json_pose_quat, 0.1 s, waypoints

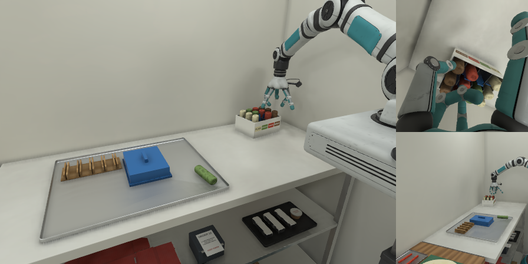R 723 -196 1015, 0 0 -100, 33 94 0, 106, tips 0 -33 146, 111 -36 130, 69 95 129, -19 27 147, 20 6 93. Base. Camera -224 679 1375, 84 -38 -39, -41 -91 0
{"arm": {"position": [0.723, -0.196, 1.015], "rotation": [0.000, -0.168, -0.986, 0.001], "gripper": 0.106, "thumb": [0.000, -0.033, 0.146], "index": [0.111, -0.036, 0.130], "middle": [0.069, 0.095, 0.129], "ring": [-0.019, 0.027, 0.147], "little": [0.020, 0.006, 0.093]}, "base": [0.000, 0.000, 0.000]}

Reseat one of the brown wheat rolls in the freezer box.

{"arm": {"position": [0.723, -0.196, 0.990], "rotation": [0.000, -0.166, -0.986, 0.001], "index": [0.111, -0.037, 0.129], "middle": [0.068, 0.094, 0.130], "ring": [-0.020, 0.026, 0.146]}, "base": [0.000, 0.001, 0.000]}
